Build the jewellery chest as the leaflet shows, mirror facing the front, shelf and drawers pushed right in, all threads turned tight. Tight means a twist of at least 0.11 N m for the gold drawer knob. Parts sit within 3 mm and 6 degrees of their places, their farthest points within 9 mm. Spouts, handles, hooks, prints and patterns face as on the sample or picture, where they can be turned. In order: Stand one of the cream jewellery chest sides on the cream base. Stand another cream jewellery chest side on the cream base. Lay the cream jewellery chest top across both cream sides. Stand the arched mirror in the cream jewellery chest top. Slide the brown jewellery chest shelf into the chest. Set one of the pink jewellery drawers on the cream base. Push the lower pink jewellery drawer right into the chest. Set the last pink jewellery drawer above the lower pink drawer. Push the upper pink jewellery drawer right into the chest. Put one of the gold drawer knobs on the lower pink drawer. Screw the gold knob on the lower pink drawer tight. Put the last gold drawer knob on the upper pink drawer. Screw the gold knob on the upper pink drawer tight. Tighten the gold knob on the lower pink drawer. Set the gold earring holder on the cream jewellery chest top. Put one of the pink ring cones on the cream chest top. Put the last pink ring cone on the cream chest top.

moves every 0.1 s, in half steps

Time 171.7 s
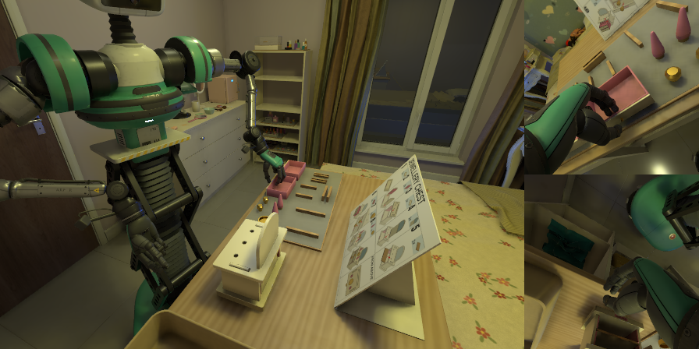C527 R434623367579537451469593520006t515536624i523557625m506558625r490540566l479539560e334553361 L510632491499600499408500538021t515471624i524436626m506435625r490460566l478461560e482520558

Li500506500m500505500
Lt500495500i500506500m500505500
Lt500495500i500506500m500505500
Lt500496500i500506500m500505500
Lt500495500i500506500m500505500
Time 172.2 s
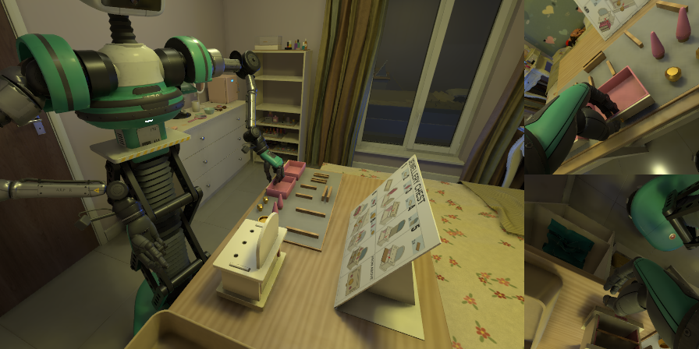C527 R434623367579537451469593520006t515536624i523557625m506558625r490540566l479539560e334553361 L510632491499600499408500538005t515464625i524444626m506443626r490460566l478461560e482520558

Lt500497500i499500500m500505500
Lt500500499m500503500
Lt501492497i499506498m500503498r500500499l501500499
Lt501486495i499509497m500505496r500500497l501500497
Lt502482494i498510497m499507496
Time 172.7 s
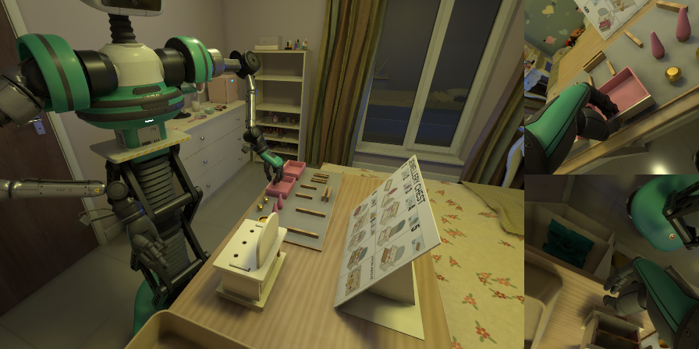C527 R434623367579537451469593520006t515536624i523557625m506558625r490540566l479539560e334553361 L510632491499600499408500538003t515464624i524446626m507445625r490460565l479461559e482520558

Lr500500497l501500497
Lr500500497l501500497
Li498509496r500500497
Lr500500497l500500498
Lr500500497l500500498
hold
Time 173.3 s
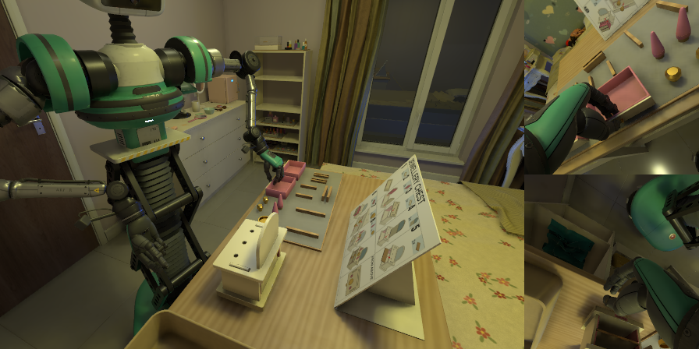C527 R434623367579537451469593520006t515536624i523557625m506558625r490540566l479539560e334553361 L510632491499600499408500538002t515463624i524446626m506445625r490460560l479461554e482520558

L500492500r500499498l500499498
L497482497501500498500
L488468492497500489500
R498498499 L473458484495500482500r499499499l500499499
L452462464493500479500
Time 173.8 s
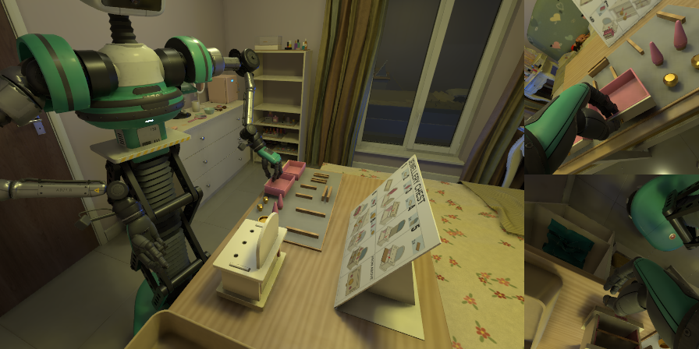C527 R434623367579537451469593520006t515536624i523557625m506558625r490540566l479539560e334553361 L507627490506600497408507538002t515462624i524446626m506445625r490459558l479460552e481517559

L440472440493500481500
L438486417495500488500r500499499l500499499
L444496402e529588456
L446502394e531598438
L446500394e528598427
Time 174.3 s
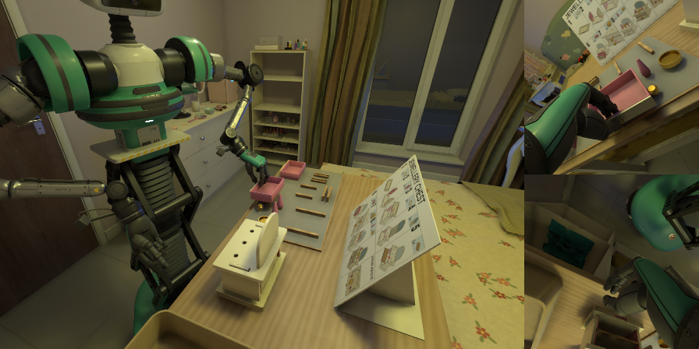C527 R434623367579537451469593520006t515536624i523557625m506558625r490540566l479539560e333553361 L494623471515599494409516538002t515462624i524446626m506445625r490458556l478458551e487534550

L436502400e517598422
R500500500 L428502406e506598417
L420502412e498594410
L420502414e487590405
L425504409e480582399
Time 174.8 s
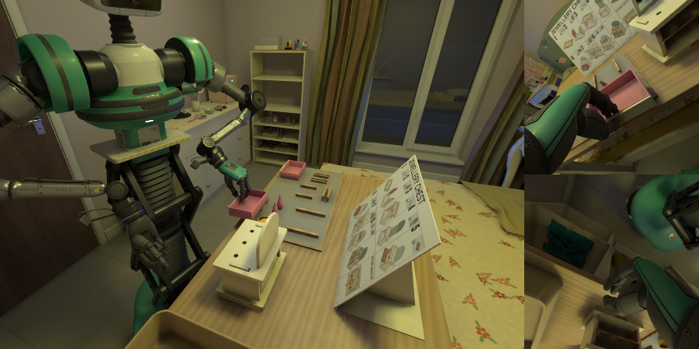C527 R434623367579537451469593520006t515536624i523557625m506558625r490540566l479539560e333553361 L475623445515599494409516538002t515462624i524446626m506445625r490458556l478458550e488559529

L433508403e470574396
L443512397e467562393
L452512394e463552394
L457512391e461540394
L459514391e456530397
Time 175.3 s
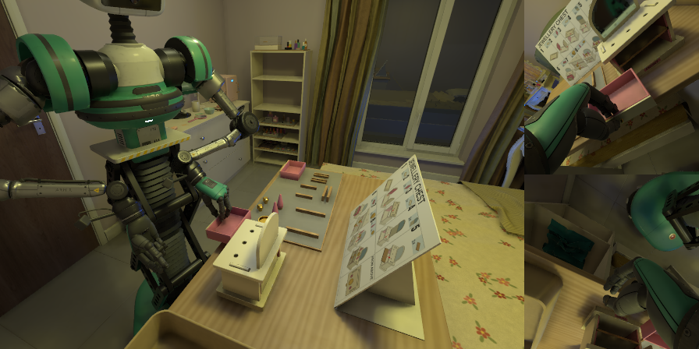C527 R434623367579537451469593520006t515536624i523557625m506558625r490540566l479539560e334553361 L461626419515599495409516538002t515462624i524446626m506445625r490458556l478458550e480574501

L463512399498502499500e457520407
L469510409e460512420
L479506424e466506435
L488504437e473500447
L494502455e481498462
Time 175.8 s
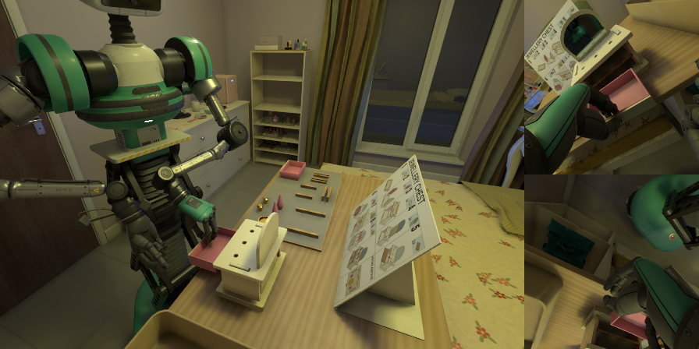C527 R434623367579537451469593520006t515536624i523557625m506558625r490540566l479539560e333553361 L454629398515599495409516538002t515462624i524446626m506445625r490458556l478458550e470577481

L496502468
L498500485
L499500496
hold
hold
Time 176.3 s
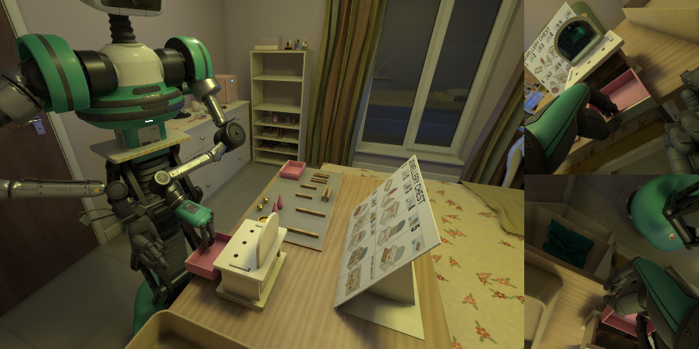C527 R434623367579537451469593520006t515536624i523557625m506558625r490540566l479539560e333553361 L454629392515599494409516538002t515462624i524446626m506445625r490458556l478458550e468577478

L502500501499498502500i498510496m500508496r500499499
L506500500499496504500
L513500499498494506500
L515498498498494506500
L515498498
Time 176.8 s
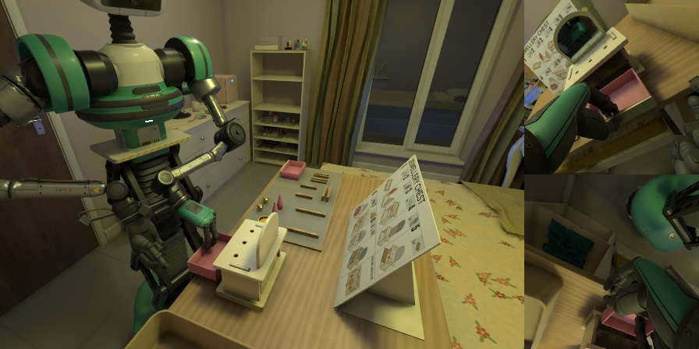C527 R434623367579537451469593520006t515536624i523557625m506558625r490540566l479539560e333553361 L456629392512599494407513535002t515462624i524446626m506445625r490457556l478458550e469577479

L516498496499498502500
L518500495
L516500494
L511500497
L507498498
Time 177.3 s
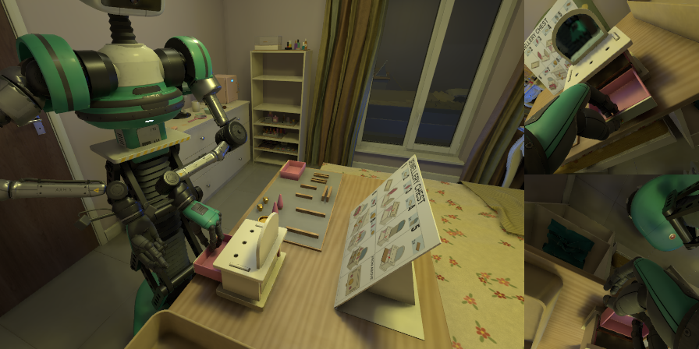C527 R434623367579537451469593520006t515536624i523557625m506558625r490540566l479539560e333553361 L459630391511599494407512534002t515462624i524446626m506445625r490457556l478458550e470576479

hold
hold
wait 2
L502498501
L504498499
L507498498t504484495i497511496
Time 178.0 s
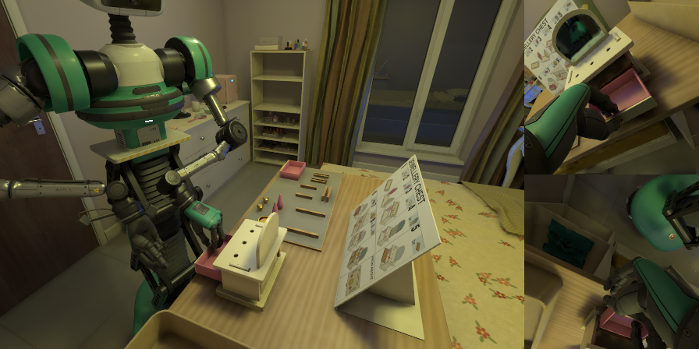C527 R434623367579537451469593520006t515536624i523557625m506558625r490540566l479539560e333553361 L460629390511599494407513534002t515462624i524446626m506445625r490457556l478458550e470576479

L509500496
L511500497
L512498495
L512498495
L510498494
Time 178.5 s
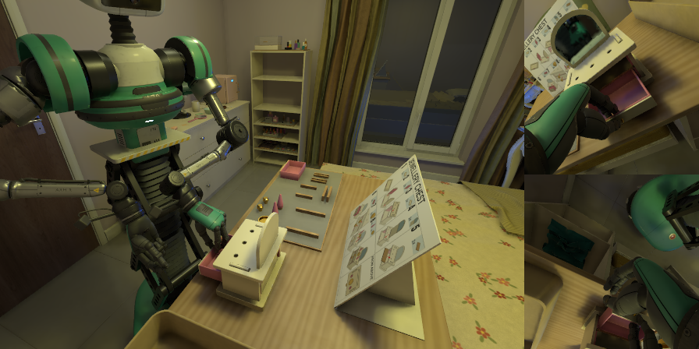C527 R434623367579537451469593520006t515536624i523557625m506558625r490540566l479539560e333553361 L463629389511599494407512534002t516462625i524446626m506445625r490457556l478458550e471576479

L509500496
L509498496
L511498497
L511498497
L511500497
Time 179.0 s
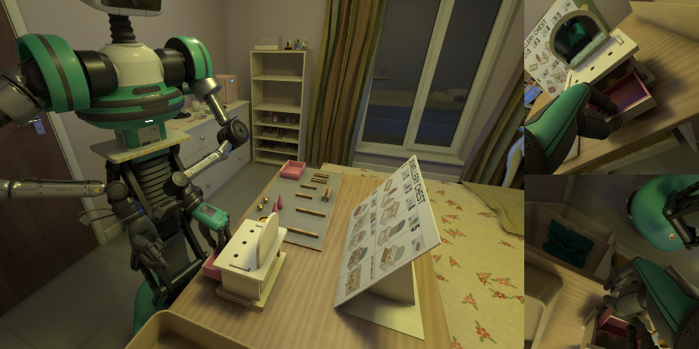C527 R434623367579537451469593520006t515536624i523557625m506558625r490540566l479539560e333553361 L466629388511599494407512534002t516462625i524446626m506445625r490457556l478458550e472575479

L509500496
L509500496
L507498496
hold
hold
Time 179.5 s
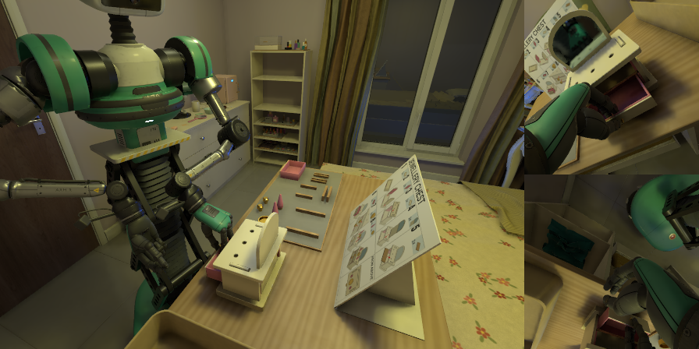C527 R434623367579537451469593520006t515536624i523557625m506558625r490540566l479539560e333553361 L467629387511599494407513534002t516462625i524446626m506445625r490457556l478458550e472575478

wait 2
L500500500t502488496i498508497m500506497
Lt501496499i499503499m500502499
Lt500501500i500499500m500499500
Lt500501500i500499500
Lt500502500i500498500m500498500
Lt500502500i500498500m500498500
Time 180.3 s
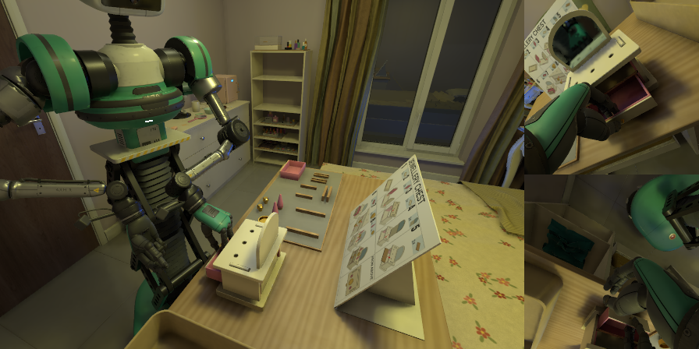C527 R434623367579537451469593520006t515536624i523557625m506558625r490540566l479539560e333553361 L467629387511599494407513534007t515465625i524444626m507443626r490457556l478458550e472575478

Lt500505500i500493500m500495500r500501501l500501501
Lt500509499i500490499m500491499r500501502l500501503
Lt500507499r500501505l501503504
Lt500503500r500501504l501502506
Lr500501507l500501503
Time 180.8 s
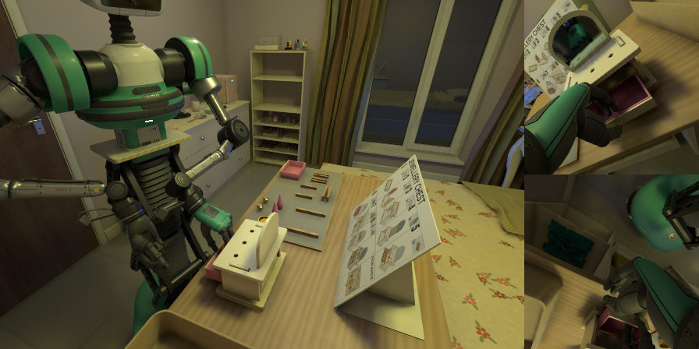C527 R434623367579537451469593520006t515536624i523557625m506558625r490540566l479539560e333553361 L467629387511599494407513534024t515473624i524434625m507434625r490459561l479461556e472575478

Lm499499501l500500502
Lr500501504l501500502
L499498502l501500502
L499496502m500499500e506494500
L498486501l500500502
L497472503
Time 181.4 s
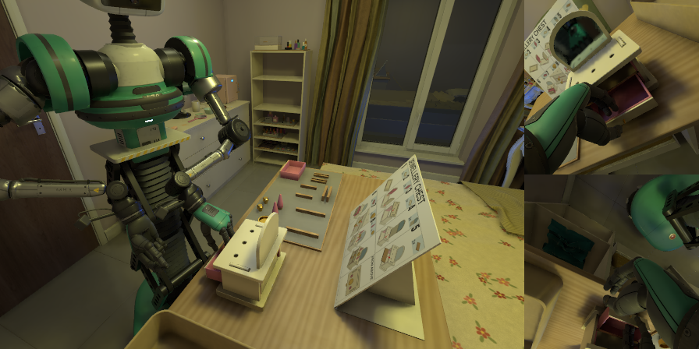C527 R434623367579537451469593520006t515536624i523557625m506558625r490540566l479539560e334553361 L467628388511599494407513534024t515473625i524433625m506434625r490460566l479461559e473574478

R503502503 L496454514
R512504509499500502500 L503438528
R537510525501500504500 L517434550
R562518540 L530442571501500502500e548484561
R583524554503500505500 L543452586503502503500
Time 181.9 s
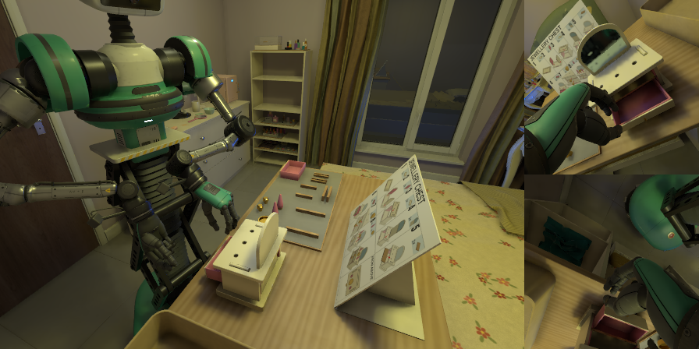C527 R438625370578538451468592521006t515536624i523557625m506558625r490540566l479539560e339561364 L468616395511599493407513534024t515473625i524433625m506433625r490460566l479461560e479572486

R587526559503500505500 L551458593503502503500m500501500
R581524561503500505500 L552470599503502503500
R568518556e571552544 L551478601503500503500e537464606
R554512544e554538538 L544492605503500503500e530456610
R542506528502500501500 L539502606503502503500e520448615
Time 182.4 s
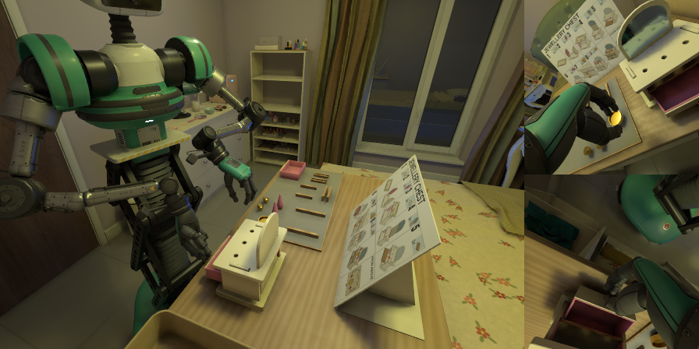C527 R459631386577542451465591522006t515536624i523557625m506558625r490540566l479539560e358577375 L482608422508600495407509536024t515473625i524433625m506434625r490460566l479461560e489564512

R535502510 L536508609503502503500e509440619
R530500496 L538510610e504428615
R530500490 L538512610503500503500
R533498486 L538512610
R537496485 L541508609501502502500
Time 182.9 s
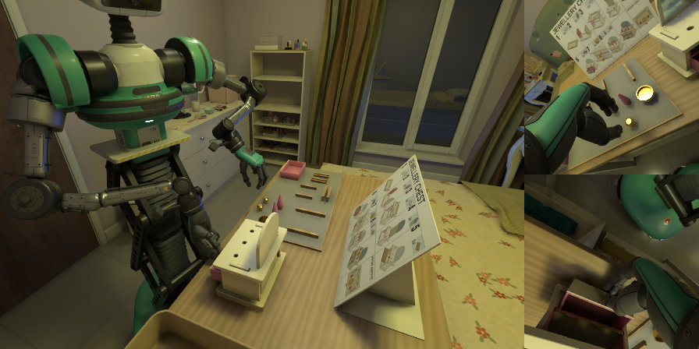C527 R468632385577542452464591523006t515536624i523557625m506558625r490540566l479539560e366578377 L491611450506600497407506537024t515473625i524433625m506434625r490460566l479461560e490545542

R536496483 L543508607501502502500
R533496486 L545508608503502505500
R528498489 L548510606
R521500491 L550510607501500502500
R514500494 L550510605501500502500
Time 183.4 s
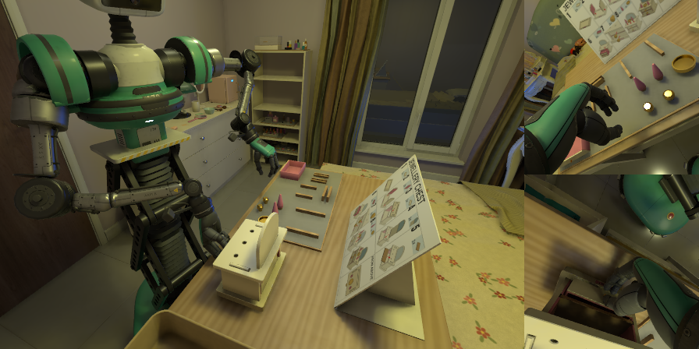C527 R475631382577542452464591523006t515536624i523557625m506558625r490540566l479539560e372578377 L501613475503600498408504538024t515473625i524433625m506434625r490460566l479461560e482516558

R509498496 L550508607503502505500
R505500497 L550508605
L550508605
L548510604501500502500
L548510606
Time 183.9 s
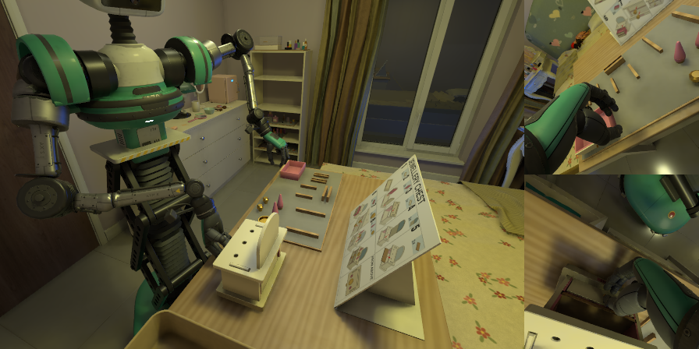C527 R477631381577542452465591523006t515536624i523557625m506558625r490540566l479539560e373578377 L515616505500600500408500539024t515473625i524433625m506434625r490460566l479461560e475499561

L548510604
L545514600
L539520592
L529520570
L519518545
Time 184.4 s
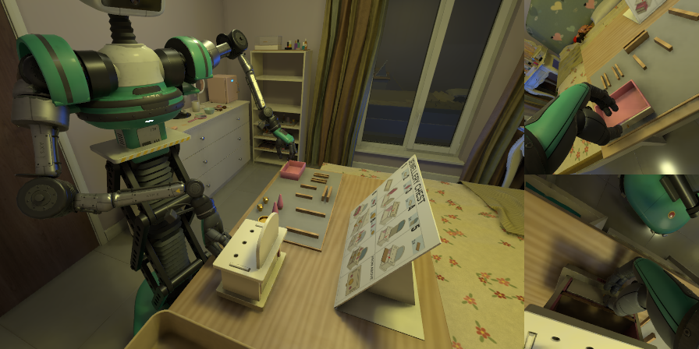C527 R477631381577542452464591523006t515536624i523557625m506558625r490540566l479539560e373578377 L525620527500600500408500539024t515473625i524433625m506434625r490460566l479461560e468500565

L509510519
hold
hold
hold
R500498500 L500500500
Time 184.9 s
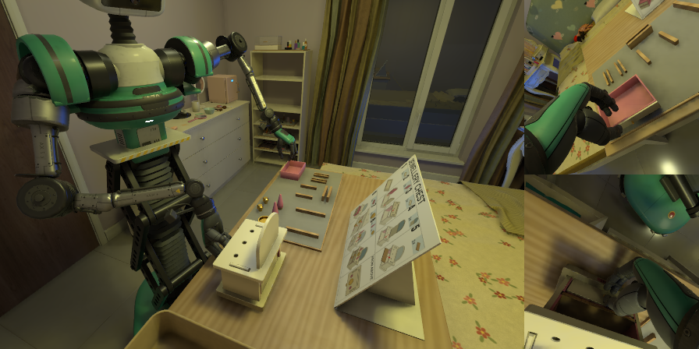C527 R477631382577542452464591523006t515536624i523557625m506558625r490540566l479539560e373578377 L527622531500600500408500539024t515473625i524433625m506434625r490460566l479461560e468502566

hold
hold
R500498500
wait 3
L501514498
L499530496500498500500
L499544496
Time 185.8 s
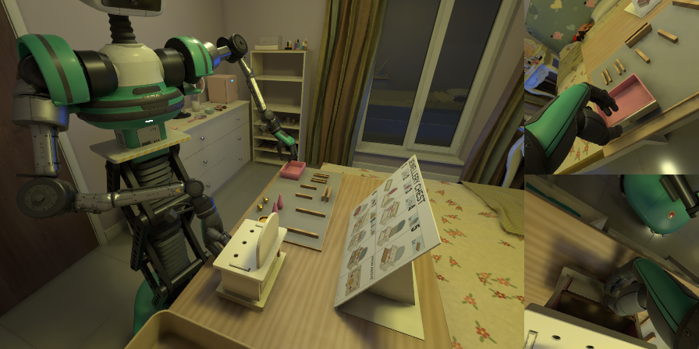C527 R477631382577542452465591523006t515536624i523557625m506558625r490540566l479539560e373578377 L527624531500600500408500539024t515473625i524433625m506434625r490460566l479461560e469504566

L501548496501498498500
L501538498
L500522500
hold
L498502499
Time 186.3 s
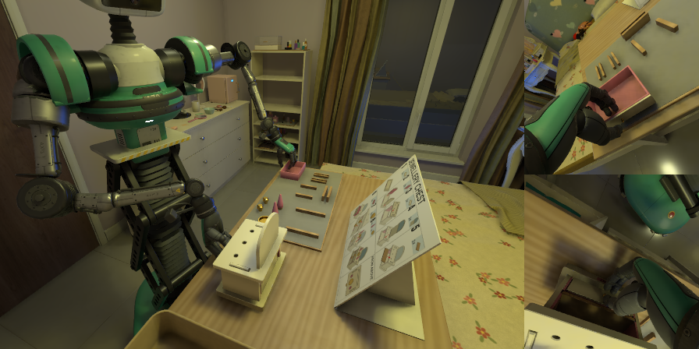C527 R477631382577542452464591523006t515536624i523557625m506558625r490540566l479539560e373578377 L527632530501600500408500538024t515473625i524433625m506434625r490460566l479461560e472510565

hold
hold
Lt500496500i500502500m500503500
Lt500494500i500505500m500505500
Lt500494500m500505500
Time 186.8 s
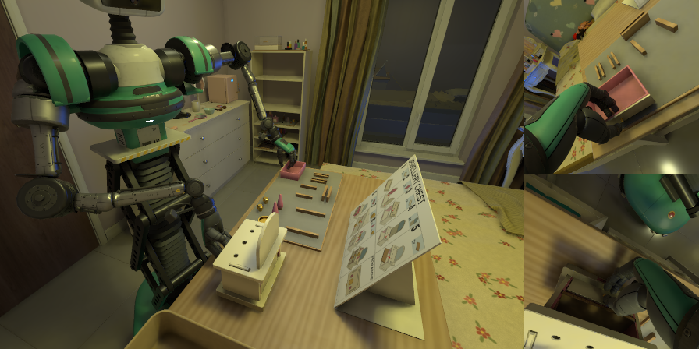C527 R477631382577542452464591523006t515536624i523557625m506558625r490540566l479539560e373578377 L527633530501600500408501538018t515469625i524435625m506437625r490460566l479461560e472510565

Lt500494500i500505500m500505500
Lt500495500i500505500m500505500
Lt500495500i500505500m500505500
Lt500494500i499505500m500505500
Lt500499499i499505500m500501499
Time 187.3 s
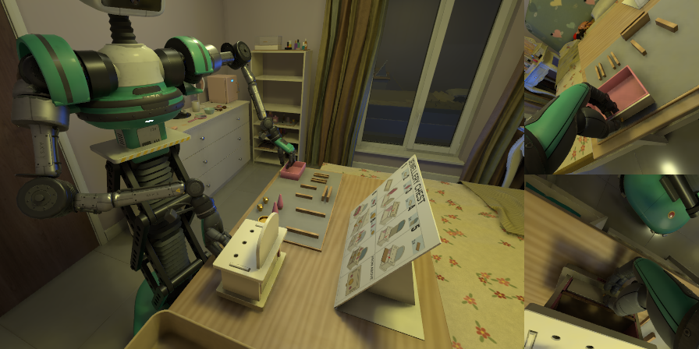C527 R477631382577542452464591523006t515536624i523557625m506558625r490540566l479539560e373578377 L527632530501600500408501538004t515463625i524443626m506443626r490460566l479461560e472510565

Lt500497499i500502500m500502499
Lt500490497i499503499m500504498l500500499
Lt501484495i499505498m500507498r500500497l500500497
Lt502480493i498507497m500508496l501500497
Lm499509496r500500497
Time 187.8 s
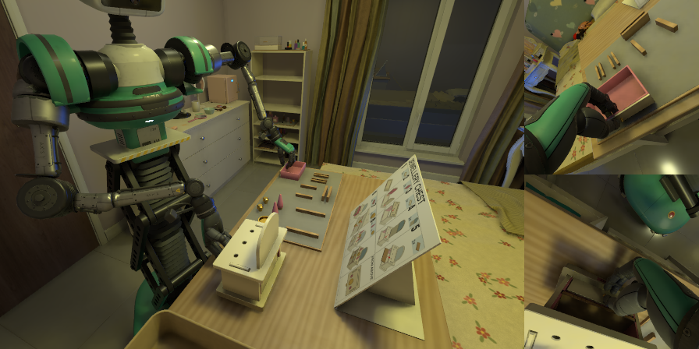C527 R477631382577542452464591523006t515536624i523557625m506558625r490540566l479539560e373578377 L527633530501600500408501538002t515461625i523444626m507444626r490460563l479461557e472510565

Li498508497r500500497l501499497
Li499508497
Lr500500497l500500498
Lr500500497l500500498
L500498500
R493500502 L500492500
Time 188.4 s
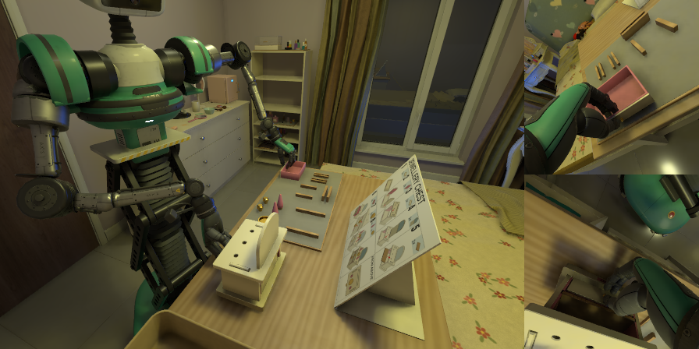C527 R477631382577542452464591523006t515536624i523557625m506558625r490540566l479539560e373578377 L527633530501600500408501538002t515461625i524444626m506444626r491460559l479460553e472510565

R484500506 L498486499r499499498l500499498
R468498510 L489472493497500495500
R455496513 L477462479495500488500
R436494514 L459462460492500483500t502483494r500498499l500499499
R421492509 L443470437493500481500
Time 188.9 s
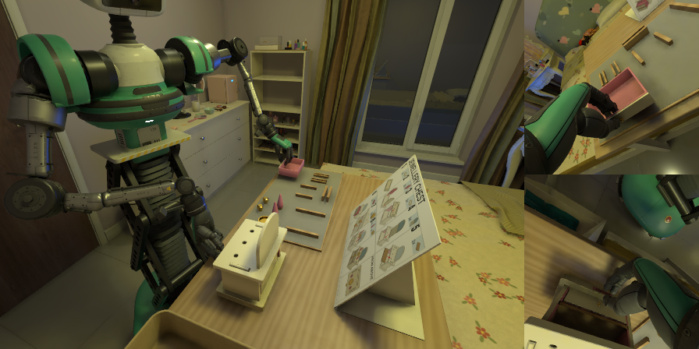C527 R468630384577542452464591523006t515536624i523557625m506558625r490540566l479539560e366578375 L523626526507600497408508538002t515461625i524444626m506444626r490459556l478459551e468506567

R412486497498500499500 L440480417494500486500
R413484478499500498500 L441492405496500491500
R416482458499500496500 L449498397
R420482443497500495500 L452500396
R424482438 L454500394
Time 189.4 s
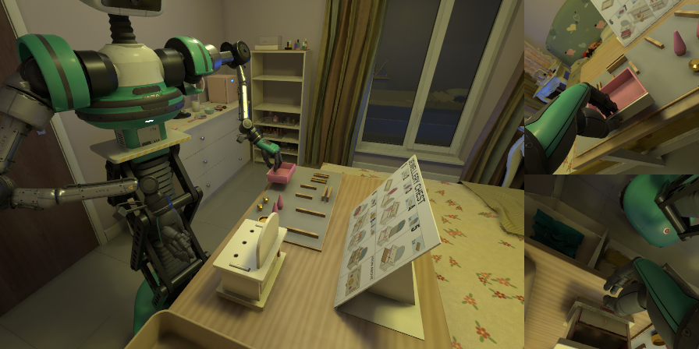C527 R446626378578540452466592522006t515536624i523557625m506558625r490540566l479539560e345567367 L509623502515599494409516537002t515461625i524444626m506444626r490458556l478459551e473511564

R431484442497500497500 L452500394
R446486454 L452500394
R465490468499500498500 L454500394
R483496485499500498500 L456500395
R495500495 L454500394e554574426
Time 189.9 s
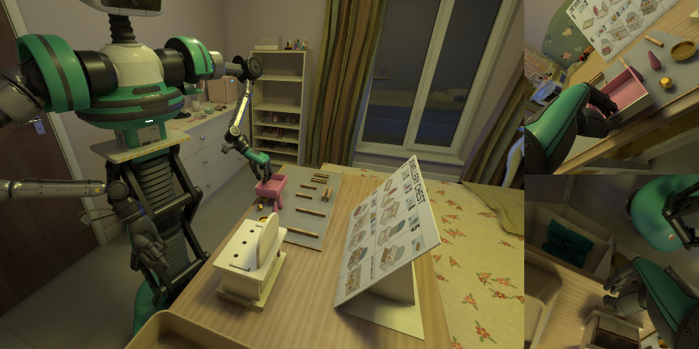C527 R434623367579537451468593520006t515536624i523557625m506558625r490540566l479539560e334553361 L497623475515599495409516537002t515461625i524444626m506444626r490458556l478459551e486528553

L449498397e548574414
L444496400e542572408
L434496407e528574406
L429492412498500499500e516574403
L424490415e507572398
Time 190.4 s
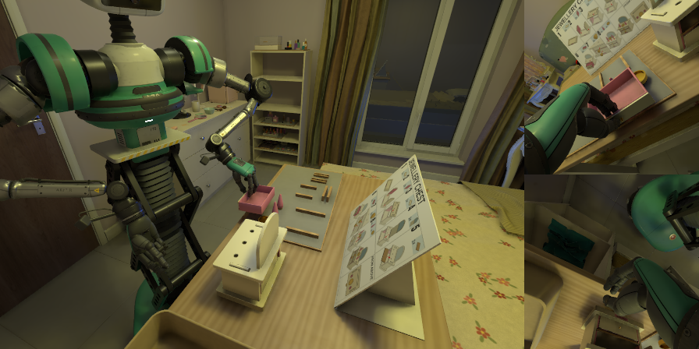C527 R434623367579537451469593520006t515536624i523557625m506558625r490540566l479539560e334553361 L484622453515599495409516538002t515461625i524444626m506444626r490458556l478459551e495547530

L426490413e498570394
R500498500 L434490407e488562391
L443490404e480554393
L451490398e473544393
L456490395e469536394
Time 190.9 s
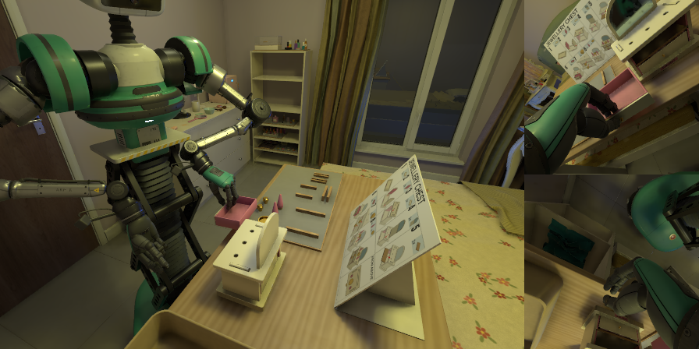C527 R434623367579537451469593520006t515536624i523557625m506558625r490540566l479539560e334553361 L466620427515599494409516537002t515461625i524444626m506444626r490458556l478459551e492562502

L459490393e466526397
L462490396e462518405
L468492404e461512417
L475496416e463506430
L484500431
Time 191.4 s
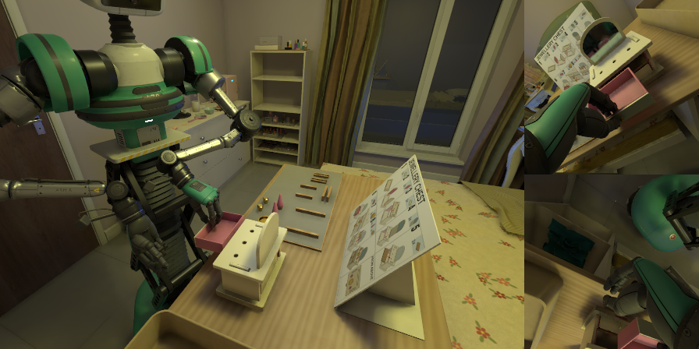C527 R434623367579537451469593520006t515536624i523557625m506558625r490540566l479539560e334553361 L457618402515599494409516537002t515461625i524444626m506444626r490458556l478459551e483567479

L491500444
L495502459
L497502472
L497500487
hold
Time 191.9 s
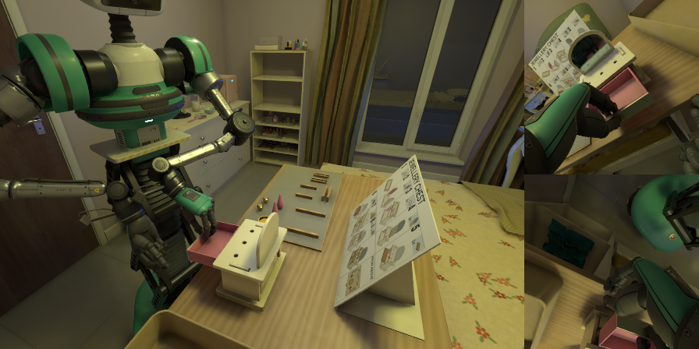C527 R434623367579537451469593520006t515536624i523557625m506558625r490540566l479539560e334553361 L455619392515599494409516538002t515461625i524444626m506444626r490458556l478459551e478567471

hold
Li498509496r500499500
L502500501
L504498501501500502500
L508498500503502505500
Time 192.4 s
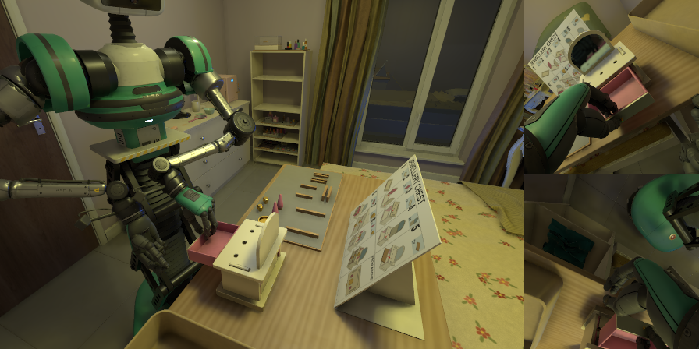C527 R434623367579537451469593520006t515536624i523557625m506558625r490540566l479539560e334553361 L456619392514599494409515538002t515461625i524444625m506444626r490457556l478459551e478567472

L515498498503502505500
L518498497503502505500
L516498496
L516498496
hold
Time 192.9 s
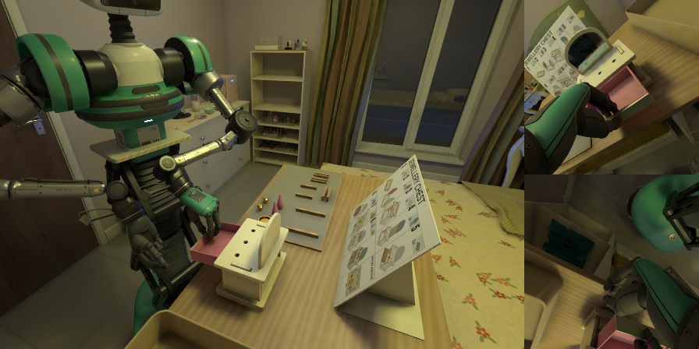C527 R434623367579537451469593520006t515536624i523557625m506558625r490540566l479539560e334553361 L458619391511599496409511539002t515462625i524445625m506445626r490457556l478459551e480566473

hold
hold
hold
L507496498501500502500
L509492496503500505500
L514490495506500510500
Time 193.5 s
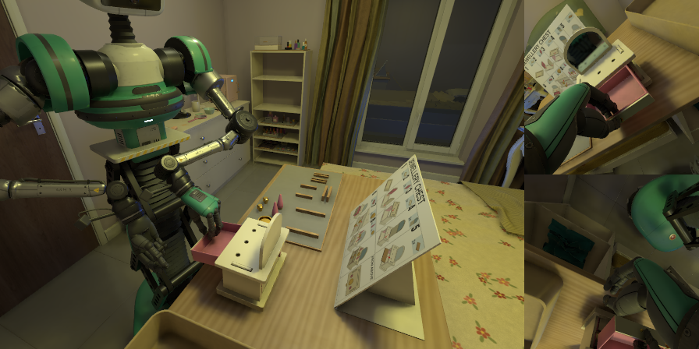C527 R434623367579537451469593520006t515536624i523557625m506558625r490540566l479539560e334553361 L459618391509600497409509540002t515462625i524445625m506445626r490457556l478459551e481566473

L516488494509500513500
L516488494509500511500e511486497
L512490495506502508500e511488497
L507494498
hold
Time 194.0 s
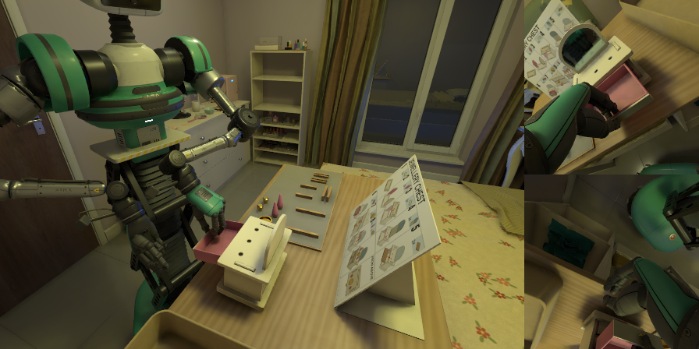C527 R434623367579537451469593520006t515536624i523557625m506558625r490540566l479539560e334553361 L461616390501600503409499541002t515462625i524445625m506445625r490457556l478459551e482564473

hold
hold
L498500501499498498500
L495502503495498495500
L491508504492500490500
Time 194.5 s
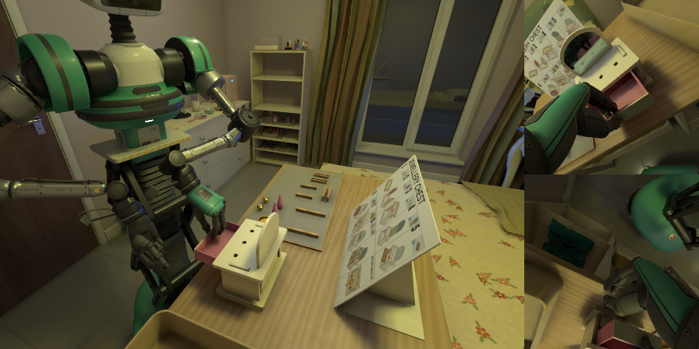C527 R434623367579537451469593520006t515536624i523557625m506558625r490540566l479539560e334553361 L461616390502600502408502540002t515461625i524444625m506444626r490457556l478459551e482564473

L488510505489500487500
L488508505491500487500
L493504504494500492500
L498502501
L500502500499498498500
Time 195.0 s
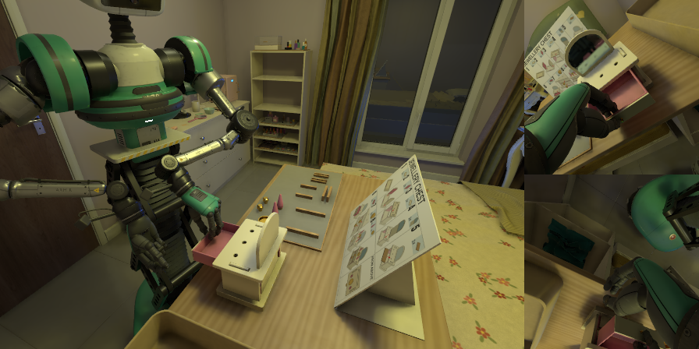C527 R434623367579537451469593520006t515536624i523557625m506558625r490540566l479539560e334553361 L459618391510599495409511540002t515461625i524444625m506444626r490457556l478459551e481565473

L500500500
L500498500500500500500
L500498500
hold
L502500499
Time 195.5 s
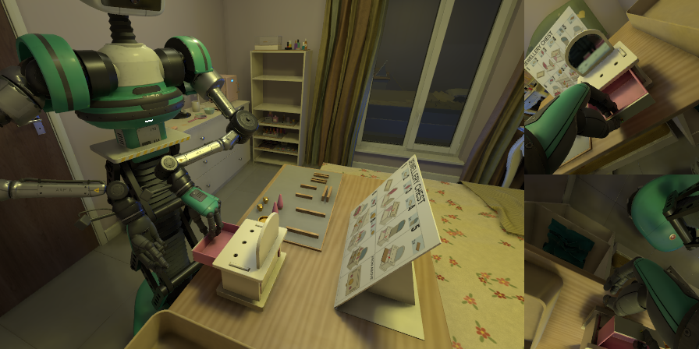C527 R434623367579537451469593520006t515536624i523557625m506558625r490540566l479539560e334553361 L459618391511599495409512539002t515461625i524444625m506444626r490457556l478459551e481565473

L507500498
L509498496
L511498497
L509500496
L509500496
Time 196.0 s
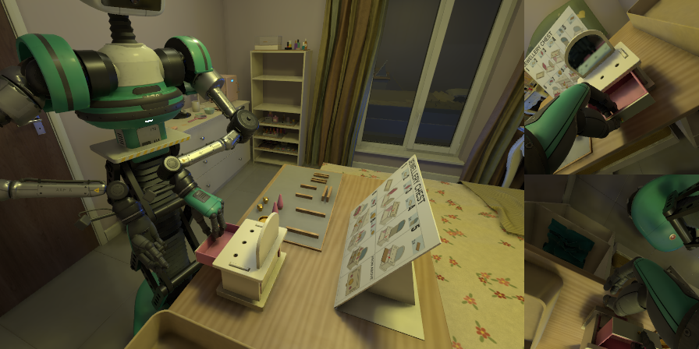C527 R434623367579537451469593520006t515536624i523557625m506558625r490540566l479539560e334553361 L462619390511599495409512539002t515461625i524444625m506444626r490457556l478459551e481565473

L509498496
L509498496
L509500496
L511500497
L511498497
